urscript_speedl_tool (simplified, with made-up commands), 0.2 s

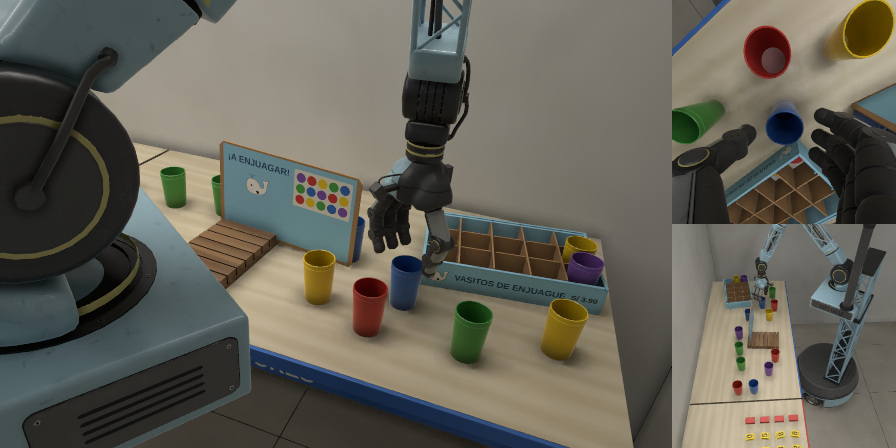R 155 468 757, 0 100 0, -53 0 85, 75, tips 0 -50 176, 30 48 178, 0 48 178, -30 48 178. Base. Camera 584, 3 49 87, 100 -5 0

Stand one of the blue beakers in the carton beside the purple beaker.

speedl(in_tool([-0.005, 0.002, 0.044, 0.00, 0.00, 0.00]), a=5)
rq_move(135)
set_thumb([0.000, 0.008, 0.000])
set_index([0.000, -0.010, 0.000])
set_middle([0.000, -0.008, 0.000])
set_ring([0.000, -0.012, 0.000])
set_base([0.000, 0.000, 0.00])
